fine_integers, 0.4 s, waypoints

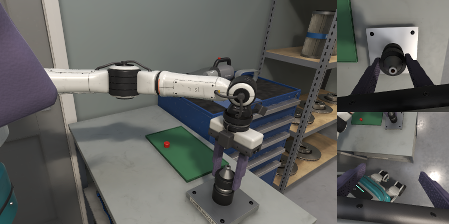R 338 -159 534, 16 39 -90, 42 -86 -30, 128. L 630 191 100, 0 0 -100, 56 -83 0, 58. Base. Camera 408 -280 533, 10 90 -43, 99 -9 4
33793,-15859,53408,-26983,-5592,-3429,12800,63047,19088,10039,30021,9243,-29,5779,0,0,0

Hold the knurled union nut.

33783,-15861,53412,-26983,-5592,-3430,12800,63052,19078,10034,31095,-4509,-29,4767,-17,0,1
